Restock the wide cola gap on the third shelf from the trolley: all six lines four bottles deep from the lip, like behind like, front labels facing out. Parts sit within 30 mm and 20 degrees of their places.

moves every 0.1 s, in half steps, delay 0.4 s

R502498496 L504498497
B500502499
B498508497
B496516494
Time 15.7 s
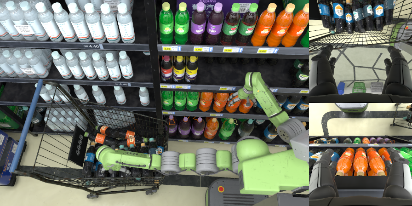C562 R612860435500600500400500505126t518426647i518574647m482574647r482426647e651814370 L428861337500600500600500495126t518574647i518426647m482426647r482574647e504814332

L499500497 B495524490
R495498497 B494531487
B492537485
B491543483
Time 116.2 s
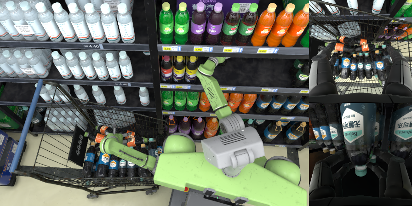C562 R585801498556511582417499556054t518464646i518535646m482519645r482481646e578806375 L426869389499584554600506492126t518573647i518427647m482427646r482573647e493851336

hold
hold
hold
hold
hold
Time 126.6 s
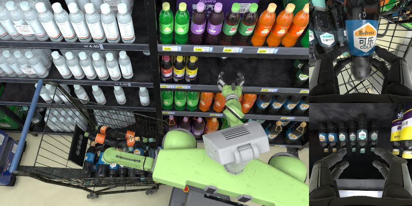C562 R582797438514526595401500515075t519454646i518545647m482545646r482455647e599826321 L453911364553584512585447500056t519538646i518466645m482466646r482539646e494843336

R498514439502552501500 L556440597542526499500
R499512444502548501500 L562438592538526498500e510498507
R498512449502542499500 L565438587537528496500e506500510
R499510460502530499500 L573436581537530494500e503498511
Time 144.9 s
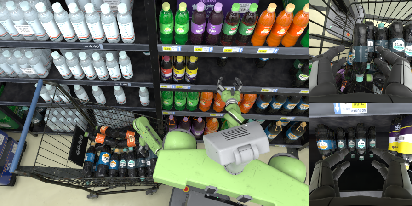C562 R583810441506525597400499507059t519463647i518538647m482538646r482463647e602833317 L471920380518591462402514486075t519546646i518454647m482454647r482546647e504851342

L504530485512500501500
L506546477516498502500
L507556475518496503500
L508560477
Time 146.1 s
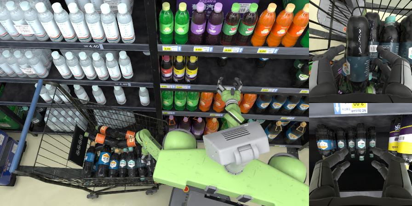C562 R583810441506525597400499507059t519463647i518538647m482538646r482463647e602833317 L474941374517595473402514486075t519546646i518454647m482454647r482546647e509855334

hold
hold
L504500499t500498500i500501500m500501500r500499500
L506502500t500493500i500506500m500507500r500494500
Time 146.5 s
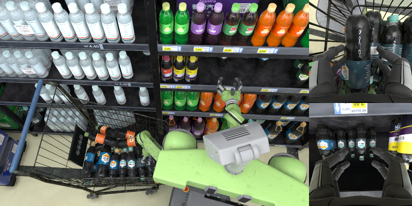C562 R583810441506525597400499507059t519463647i518538647m482538646r482463647e602833317 L474943373517595474402514486076t519546646i518454647m482454647r482546647e509855334

L506502500500498500500t500488500i500512500m500512500r500489500
L506500500t500488500i500512500m500512500r500488500
L507500498t500488500i500499500m500499500r500488500
Lt500501500r500488500
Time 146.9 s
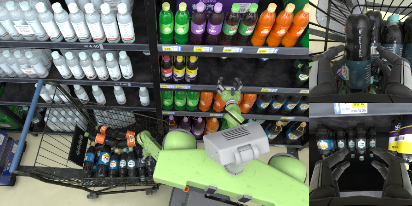C562 R583810441506525597400499507059t519463647i518538647m482538646r482463647e602833317 L475943373517595474402514486074t519545646i518455647m482455647r482546647e509855334

Lr500488500
Lr500488500
Lr500488500
L505500497r500487499
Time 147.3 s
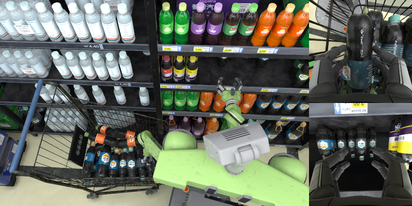C562 R583810440506525597400499507059t519463647i518538647m482538646r482463647e602833317 L475943373516595474402513485062t519535647i518457647m482459647r482540647e510855333

L504488499t500499500i500501500m500501500r500498499
L501472502t500485497i500521496m500521496r500479494
L498456506t500471492i500541488m500541488r500460484
L496446507t500464486i500551479m500554477r500448474
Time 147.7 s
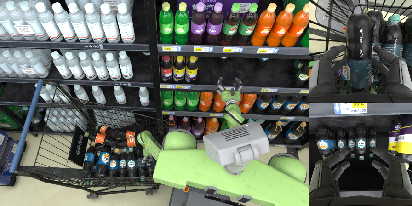C562 R583810440506525597400499507059t519463647i518538647m482538646r482463647e602833317 L475943373516595474402513485064t519538647i518457647m482458647r482535647e510855333

L493426509i500549480r500449474
L493410509m500552478
L491406510t500467487
L491412510
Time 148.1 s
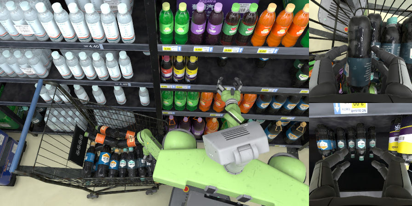C562 R583810441506525597400499507059t519463647i518538647m482538646r482463647e602833317 L475936374517595474402513485054t519533646i518463646m482461646r482533647e510854332

L493428509
L494446507
L498470501
hold
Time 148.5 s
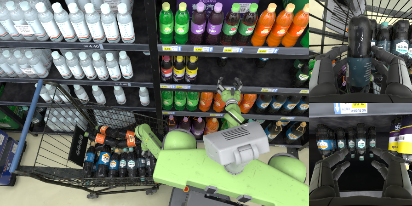C562 R583810441506525597400499507059t519463647i518538647m482538646r482463647e602833317 L474920376517595474402513486053t519532646i518463646m482461646r482533647e511853332

hold
hold
R486504492500494500500t500497500i500502500m500503500r500497500 L498486508509506498500
R466512486500484500500t500491500i500508500m500508500r500492500 L493474519516512496500
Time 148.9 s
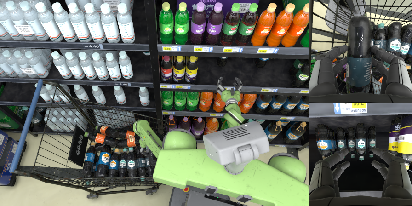C562 R583810441506525597400499507059t519463647i518538647m482538646r482463647e602833317 L473911377517595474402514485053t519532646i518463646m482461646r482533647e510850333

R443520480502474501500t500486500i500513500m500513500r500487500 L489458530524520494500
R424526475504466501500t500484500i500517500m500516500r500483500 L487450538533526493500
R407534470503458503500t499487500i500514500m500514500r500486500 L492448550540530490500
R398536463503454503500m500509500e506504485 L498450558545532488500e492508508
R395536460506454502500e508512479 L507450564547532486500e495506505
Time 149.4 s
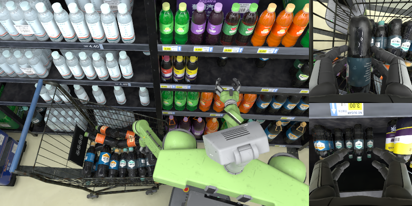C562 R579811440501525597400500502065t519459647i518540647m482540646r482460647e602833316 L472909380517596478402516490053t519532646i518463646m482461646r482533647e510850333

R394536456506454502500t500499500 L515452566547530486500
R395536454507456504500r500499500 L527450566546530484500
R398540451509458507500 L537444562544532483500
R409536454509462507500 L547434555544534483500
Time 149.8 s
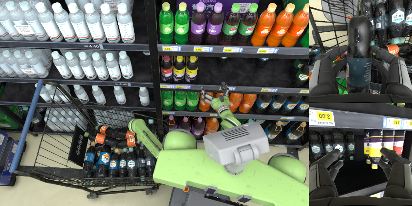C562 R560818434475523594403499474099t518442647i518557647m482557647r482443647e604835311 L470900391522598500404522516053t519532646i518463646m482461646r482533647e508850334

R423532458509468507500 L555426549545534481500
R443522465507478504500 L561422542546530477500
R461516475503486503500 L566420539544528475500
R479506486502492501500 L569422542545526471500
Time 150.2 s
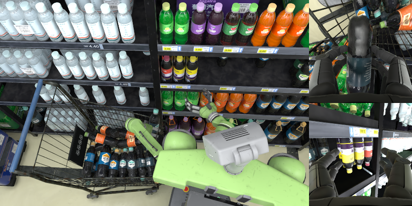C562 R536825425447518583416499446101t518441647i518558647m482559647r482441647e605838308 L476890405535590525413522544053t519532646i518463646m482461646r482533647e507850336

R491502493 L574428548544524469500
R499500496500498500500 L569438549539520471500
L564448545534518474500
L551462533526512480500
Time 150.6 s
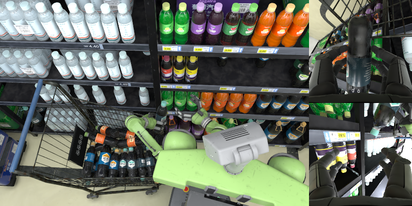C562 R522831418433512573426499433101t518441647i518558647m482559647r482441647e605841308 L490872417557570542431513571053t519532646i518463646m482461646r482533646e506848337

L537472523518508486500
L522484510510504493500
L510490503505502495500
hold
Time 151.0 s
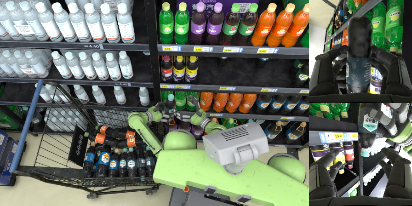C562 R522831418432512573427499432101t518441647i518558647m482559647r482441647e605841308 L503861426573548548443506582053t519532646i518463646m482461646r482533646e505849339

hold
hold
R487502517502494501500t500506500i500496500m500495500r500505500
R472502534502486499500t500512500i500490500m500489500r500510500
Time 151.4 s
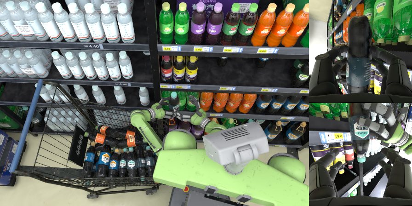C562 R522831417432512572427499432101t518441647i518558647m482559647r482441647e605841308 L508857430578538549447501585053t519532646i518463646m482461646r482533646e505850340

R466500540501488498500t500511500i500490500m500488500r500511500
R465502536501492498500t500507500i500490500m500488500r500511500
R469504531t500504500i500489500m500488500r500511500
R473502522t500504500i500489500m500488500r500511500
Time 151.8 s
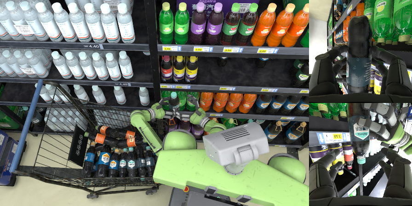C562 R519832421429512569430500428091t518447647i518554647m482554647r482446647e602842313 L508857430578538549446502584053t519532646i518463646m482461646r482533646e505850340

R485500510t500505500i500489500m500488500r500512500
Rt500507500i500488500m500488500r500512500
Rt500510500i500500499m500488500r500512500
Rt500512500m500488500r500513500
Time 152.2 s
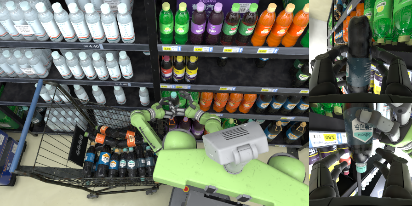C562 R512833428427512567433501426072t518455647i518543647m482541647r482458647e598841320 L508857430578538549446502584053t519532646i518463646m482461646r482533646e505850340

Rt500499500m500487500r500513500
Rm500500499r500513500
Rt500509498i500489499m500489496r500509497
Rt500526493i500469492m500469486r500529486
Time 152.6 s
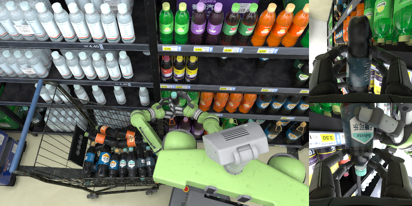C562 R511833429427512567433501426060t518462647i518538647m482526647r482472647e596841322 L508857430578539549447502585053t519532645i518463646m482461646r482533646e505850340

Rt500537487i500452481m500454474r500543472
Rt500538485i500448477m500451470r500546469
Rr500545470 Li501548480m501552477r501450475
Rm500453471r500544472 Li501548480m501552477r501451475
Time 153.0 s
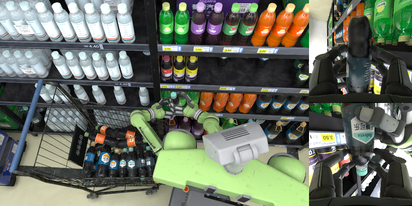C562 R511833429427512567433501426057t518464647i518538646m482525647r482478648e596841322 L508857430578538549447502584053t519532645i518463646m482461646r482533646e505850340

Ri500450478 Li501548480m501552477r501451475
Lt499468487i501548480m501552477r501451475
R501498496 Li501548480m501552477r501451475
R501496496 Li501548480m501552477r501451475
R501492496 Li501548480m501552477r501451475
R501490496 Li501548480m501552477r501451475
Li501548481m501552478r501451476
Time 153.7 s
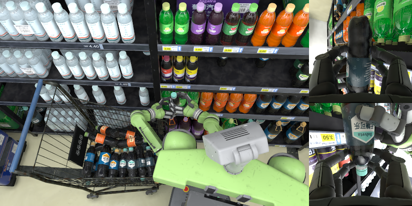C562 R511832429427513567433501426054t518466646i518536646m482522646r482481646e596841322 L508857430578538549447501585053t519532645i518463646m482461646r482532646e505850340

Li501548481m501552478r501451476
Li501548481m501552478r501451476
Li501548480m501552477r501451475
L502500499t500475492i501538488m501541486r501461484
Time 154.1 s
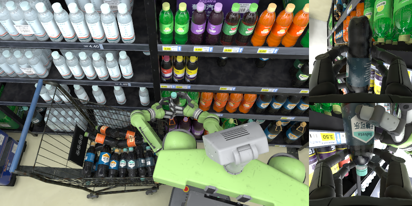C562 R511832429427513567433501426054t518466646i518536646m482522646r482481646e596841323 L508857430578538549447501585053t519532645i518463646m482461646r482532646e505850340

Lt500491498i500514498m500515498r500485497
Lt500501500i500500501m500500501r500500501
Lt500501500i500499500m500499500r500501500
Lt500501500i500499500r500501500
Lt500501500i500499500m500499500r500501500
Lt500506500i500496500m500496500r500506500
Ri500450477r500543473 Lt500514501i500489500m500489500r500515500
Lt500520501i500485500m500485500r500518500
L501498496t500518501i500483500m500484500r500518500
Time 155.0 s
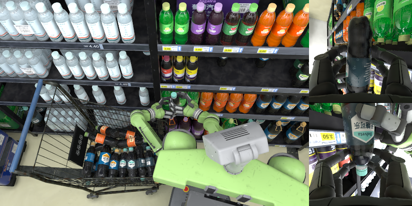C562 R511832429427513567433501426054t518466646i518536646m482522646r482481646e596841323 L508857430578538549447501585059t519535646i518459647m482457646r482535647e505850340

R503496497 Lt500516500i500483500m500484500r500517500
Lt500513500i500483499m500484499r500517499
Lt500512500i500487500m500489500r500514499
Lt500508500i500494500
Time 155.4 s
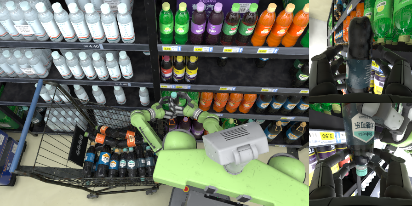C562 R511832429427513567433501426054t518466646i518536646m482522646r482481646e596841323 L508857430578538549447502585094t519555647i518445647m482442647r482553647e505850340

Lt500505500
Lt500502500m500501500
hold
hold
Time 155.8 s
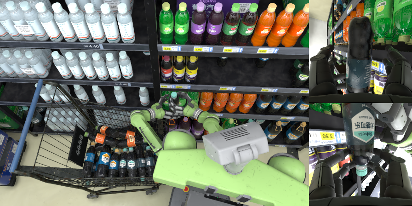C562 R511831429427513567433501426054t518466646i518536646m482522646r482481646e596841322 L508857430578538549447502584126t519570647i518427647m482426646r482571647e505850340

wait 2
Rr500543475 L499496496
L485490486
L467482476
L448472465
R505494497 L437468457498498499500
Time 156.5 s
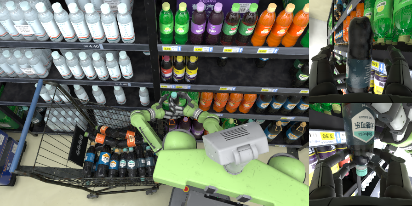C562 R511832429427513567433501426054t518466646i518536646m482522646r482481646e596841322 L508857430578538549447502584126t519573647i518427647m482427647r482573646e505850340

R518486497503500503500 L439474460489488489500
R537474496505502505500 L448484471479478480500
R559458496506504508500 L456490477473470472500
R575440498506508508500 L460494479470466467500
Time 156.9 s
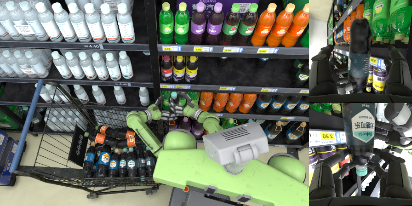C562 R511832429427513567433501426054t518466646i518536646m482522646r482481646e596841322 L501854426578538549446502584126t519573647i518427647m482427647r482573646e503849340

R587426500504510509500 L462496479468464466500
R593418503502514509500 L462498481468464466500
R598418507500516506500 L462496481468464466500
R599422511499518504500 L462496481468464464500
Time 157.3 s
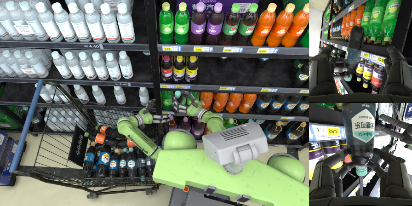C562 R520825429428508569431500427054t518466646i518536646m482522646r482481646e600841319 L488850420575534557435524572126t519573647i518427647m482427647r482573646e502847338

R606428515499518502500 L462496481468464466500
R610434516498516499500 L464498482468464466500
R612438517496514501500 L464496482468464466500
R614438517495512503500e512472522 L466496482468464466500
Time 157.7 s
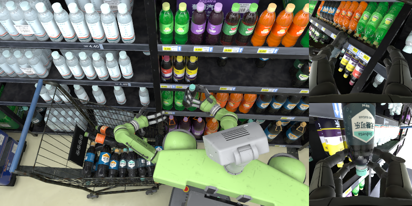C562 R539810430434504575424497435054t519466646i518536646m482522646r482481646e603839317 L480850416566531568429556544126t519573647i518427647m482427647r482573646e504846336

R615448518493516504500e509478513 L464496482468464466500e505506495
R618458516493522502500e514476518 L464498480468464464500
R618476514492532498500i501450476r501542475e513486506 L462500479468462464500e501504498
R617480512498540493500 L462496479470462465500e503496497
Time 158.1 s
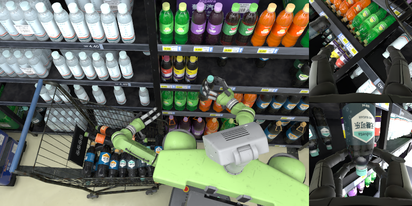C562 R559798434442506581419496442054t519466646i518536646m482522646r482481646e605836319 L472850414557532576437577514126t519573647i518427647m482427647r482573646e505845334

R604498515499538489500 L465502478470464465500e501498498
R585498524503534488500 L465500478470464465500
R551498548502522492500 L463500477471462463500
R520500568 L463502477473462463500
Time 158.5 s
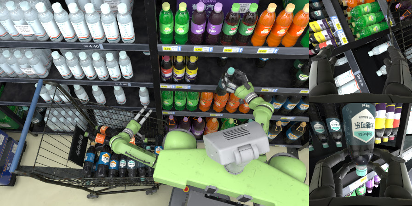C562 R587789439458510590409493459054t518466646i518536646m482522646r482481646e608831321 L463850410543539582464590476126t519573647i518427647m482427647r482573646e506845333

R507498579 L462504479472462465500
R505502580 L462504479472460465500
R505506580 L463504475472460465500
R503516580 L466504474474458466500
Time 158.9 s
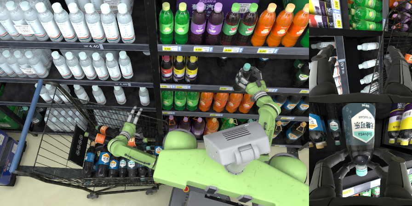C562 R602790445476512596403499476054t519466646i518536646m482522646r482481646e609830324 L456850406533545583494589454126t519573647i518427647m482427647r482573646e506843333

R504526582i501450476m501454471r501542476 L466506474476458466500
R503534584 L466506474476456468500
R503534580 L465506476476456468500
R502528573 L467508478476456468500
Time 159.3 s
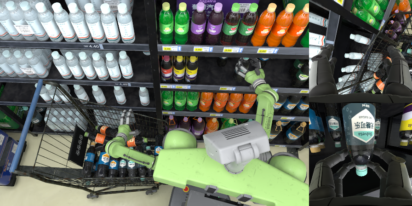C562 R604791465477512597403499477054t518466646i518536646m482522646r482481646e611825341 L446852401521556580535572440126t519573647i518427647m482427647r482573646e504840333

R502518561 L467510478476456468500
R501512550 L469510477477454471500
R500506537 L469510477477452471500
R498504529 L471512477476452473500
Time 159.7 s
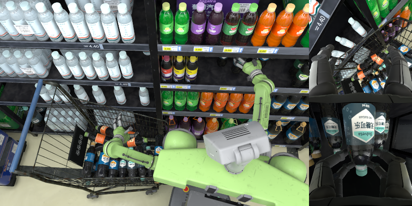C562 R605798482477512597403499477054t519466646i518536646m482522646r482481646e612822353 L439854396511566574568549446126t519573647i518427647m482427647r482573646e502837333

R498506520 L474510480480456476500
R500510516 L478508483483462479500
R501512511 L483506487488470484500
L488502492490480491500
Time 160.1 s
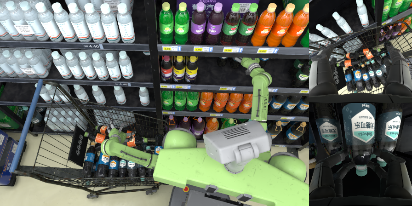C562 R606801493477512597403499477054t519466646i518536646m482522646r482480646e613819360 L431857392504576565592523467126t519573647i518427647m482427647r482573646e499834334

L495502496495490496500
L501500498498496499500
L502498499500498500500
hold
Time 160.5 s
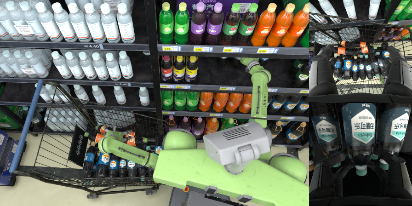C562 R606801496477512597403499477054t518466646i518536645m482522646r482480646e613818362 L427859389500582557599508488126t519573647i518427647m482427647r482573646e497833335

hold
hold
R501498496500500500500
hold
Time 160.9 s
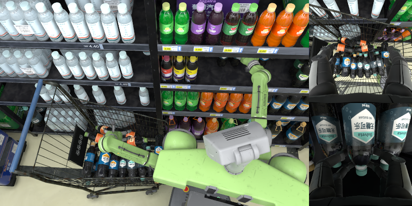C562 R606801496477512597403499477054t518466646i518536645m482522646r482480646e613817362 L426859389499584555600505494126t519573647i518427647m482427647r482573646e497832335

Ri501450476m501454471r501542476
R501498496 L501498496
hold
R501496496
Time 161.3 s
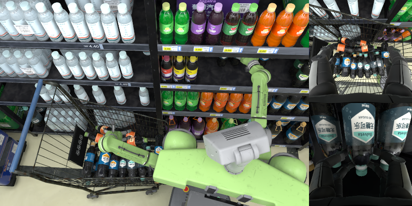C562 R606801496477512597403499477054t518466646i518536646m482522646r482480646e613817363 L426859389499584555600506493126t519573647i518427647m482427647r482573646e497832335

R501496496
hold
Ri501450476m501454472r501542477
hold
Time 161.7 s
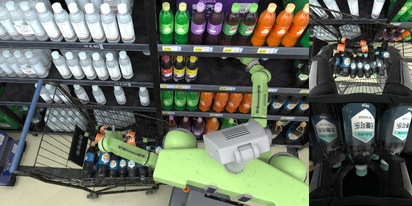C562 R606801496477512597403499477054t518466646i518536646m482522646r482480646e613817362 L426859389499584555600506493126t519573647i518427647m482427647r482573646e497832335

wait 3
Rt500534487i501454479m501458475r501538480 L502504501502510501500t500499500m500501500r500498500
R501498496t500516496i501477494m501479492r501519493 L505512504503520503500t500494500i500506500m500507500r500493500
Rt500499500i500500501m500500501r500500501 L509520507507532506500t500489500i500511500m500512500r500488500
Ri500501500m500501500r500499500 L512526510510542507500t500489500i500511500m500511500r500488500
Rt500499500i500501500m500501500r500499500 L513530514514550510500t500491500i500510500m500511500r500488500
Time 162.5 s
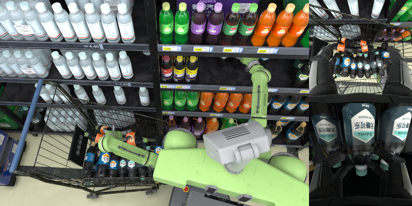C562 R606801496477512597403499477054t519466646i518536646m482521646r482480646e613817362 L426859389499584555600506493126t519573647i518427647m482427647r482573646e497832335

Rt500499500i500501500m500501499r500499499 L515534514515554513500t500494500i500510500m500511500r500488500
Rt500497500i500502500m500502499r500498499 L517536515517554513500t500495500i500510500m500511500r500488500
R502500494t500495500i500505500m500511499r500490499 L520534516518556516500t500494499i500510499m500511500r500489500
R503502480i500503500m500513500r500486499 L522534517518554517500t500493499i500510499m500504500r500495500
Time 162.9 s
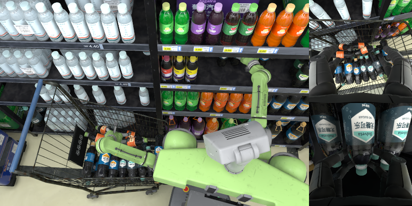C562 R606801496477511597403499477059t519463646i518538646m482524647r482477647e613817362 L428864391510581558594511468106t519561647i518439647m482440647r482559647e494833336

R506502464i500501501m500510501r500488500 L525534515517554519500t500492500i500504500m500504500r500496500
R508496448t500501500i500498500 L525532513517554519500t500491500i500504500m500504500r500498500
R508488436t500503500i500496500r500498500 L528530512517554519500t500494500i500514499m500514499r500486499
R504490418t500505501i500496500 L528530512517554519500t500502500i500502500m500501500r500499500
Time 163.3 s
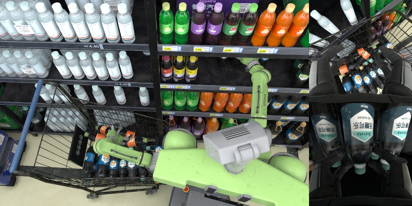C562 R606801496477512597403499477066t519459646i518541646m482530646r482471646e613817362 L432872395526575560572526436085t519553647i518451647m482453647r482545647e490835337

R498494404 L530532512515554519500t500499500m500498500
R495498391t500502500 L530528512516554517500
R493498384 L530528511517554515500i500498500r500503500
R494498380 L531528509518554516500
